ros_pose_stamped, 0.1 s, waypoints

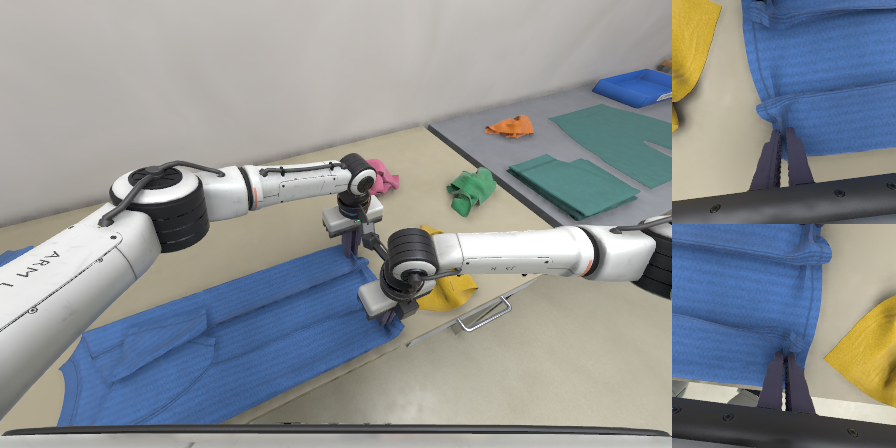R 338 -106 817, 1 0 -100, 39 -92 1, 5. L 514 -38 817, 1 -1 -100, -39 92 -1, 9. Base. Head 0 50. Camera 146 0 1368, 64 0 -77, 0 -100 0
right_pose: {position: {x: 0.3379, y: -0.1061, z: 0.8166}, orientation: {x: 0.980, y: 0.199, z: 0.004, w: 0.003}}
right_gripper: {position: 0.0050}
left_pose: {position: {x: 0.5137, y: -0.0380, z: 0.8173}, orientation: {x: -0.200, y: 0.980, z: -0.004, w: 0.002}}
left_gripper: {position: 0.0090}
base: {forward: 0.0000, left: 0.0000, turn_left: 0.000}
head: {pan: 0.001, tilt: 0.874}

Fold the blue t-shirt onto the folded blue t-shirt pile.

right_pose: {position: {x: 0.3359, y: -0.1045, z: 0.8145}, orientation: {x: 0.978, y: 0.207, z: -0.001, w: 0.001}}
right_gripper: {position: 0.0048}
left_pose: {position: {x: 0.5128, y: -0.0352, z: 0.8142}, orientation: {x: -0.201, y: 0.980, z: -0.002, w: -0.002}}
left_gripper: {position: 0.0049}
base: {forward: 0.0000, left: 0.0001, turn_left: 0.000}
head: {pan: -0.004, tilt: 0.872}
